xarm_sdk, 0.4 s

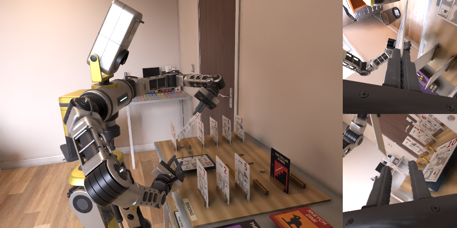R 321 -29 141, 23 96 17, 74 -6 -67, 26. L 390 190 280, -50 -63 -59, 74 4 -67, 2. Base. Camera 470 -940 604, -17 95 -27, 99 16 -5
right.set_servo_cartesian([320.5, -28.9, 141.3, -76.2, -46.3, -23.6])
right.set_gripper_position(202)
left.set_servo_cartesian([389.5, 189.5, 280.2, -131.6, 26.7, 119.8])
left.set_gripper_position(13)
base.move(0.0, 0.0, 0.0)

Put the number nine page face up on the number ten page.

right.set_servo_cartesian([321.1, -15.0, 141.7, -76.2, -46.3, -21.4])
left.set_servo_cartesian([390.0, 189.4, 268.7, -131.6, 26.7, 119.9])
left.set_gripper_position(2)
